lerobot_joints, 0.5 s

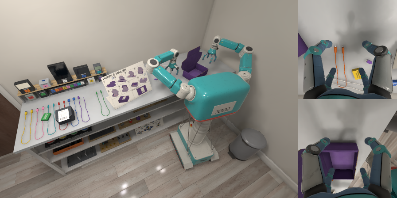R joints 99 65 -72 87 -69 96 67, 510 -262 153, -5 11 -99, -93 36 8, 107, tips 0 -60 123, 60 0 124, 0 60 124, -61 0 124. L joints 105 63 -81 107 109 -89 31, 444 200 120, -1 1 -100, -82 58 2, 94, tips 0 54 123, 54 0 123, 0 -54 123, -54 0 123. Torso joints 298. Base. Camera -615 736 973, 66 -19 -73, -28 -96 0
{"right_j1.pos": 98.9, "right_j2.pos": 65.0, "right_j3.pos": -72.4, "right_j4.pos": 87.4, "right_j5.pos": -69.5, "right_j6.pos": 95.8, "right_j7.pos": 67.0, "right_grip.pos": 85, "right_thumb_x.pos": 0.0, "right_thumb_y.pos": -60.2, "right_thumb_z.pos": 123.2, "right_index_x.pos": 60.5, "right_index_y.pos": 0.0, "right_index_z.pos": 123.7, "right_middle_x.pos": 0.0, "right_middle_y.pos": 60.2, "right_middle_z.pos": 123.6, "right_ring_x.pos": -61.2, "right_ring_y.pos": 0.0, "right_ring_z.pos": 123.5, "left_j1.pos": 105.0, "left_j2.pos": 62.8, "left_j3.pos": -80.6, "left_j4.pos": 107.3, "left_j5.pos": 108.8, "left_j6.pos": -88.7, "left_j7.pos": 30.7, "left_grip.pos": 75, "left_thumb_x.pos": 0.0, "left_thumb_y.pos": 53.8, "left_thumb_z.pos": 123.2, "left_index_x.pos": 54.4, "left_index_y.pos": 0.0, "left_index_z.pos": 122.9, "left_middle_x.pos": 0.0, "left_middle_y.pos": -54.0, "left_middle_z.pos": 123.3, "left_ring_x.pos": -53.8, "left_ring_y.pos": 0.0, "left_ring_z.pos": 122.9, "t1.pos": 298.4, "forward.pos": 0.0, "left.pos": 0.0, "turn_left.pos": 0.0}

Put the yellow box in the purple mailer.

{"right_j1.pos": 98.9, "right_j2.pos": 65.0, "right_j3.pos": -72.5, "right_j4.pos": 87.3, "right_j5.pos": -69.6, "right_j6.pos": 95.8, "right_j7.pos": 66.9, "right_grip.pos": 85, "right_thumb_x.pos": 0.0, "right_thumb_y.pos": -61.0, "right_thumb_z.pos": 123.5, "right_index_x.pos": 60.1, "right_index_y.pos": 0.0, "right_index_z.pos": 123.7, "right_middle_x.pos": 0.0, "right_middle_y.pos": 59.8, "right_middle_z.pos": 123.9, "right_ring_x.pos": -60.8, "right_ring_y.pos": 0.0, "right_ring_z.pos": 123.1, "left_j1.pos": 103.2, "left_j2.pos": 60.1, "left_j3.pos": -86.9, "left_j4.pos": 81.6, "left_j5.pos": 107.1, "left_j6.pos": -88.9, "left_j7.pos": 45.7, "left_grip.pos": 75, "left_thumb_x.pos": 0.0, "left_thumb_y.pos": 54.3, "left_thumb_z.pos": 123.1, "left_index_x.pos": 54.3, "left_index_y.pos": 0.0, "left_index_z.pos": 122.7, "left_middle_x.pos": 0.0, "left_middle_y.pos": -54.3, "left_middle_z.pos": 123.3, "left_ring_x.pos": -54.2, "left_ring_y.pos": 0.0, "left_ring_z.pos": 122.9, "t1.pos": 298.3, "forward.pos": 0.0, "left.pos": 0.0, "turn_left.pos": 0.0}
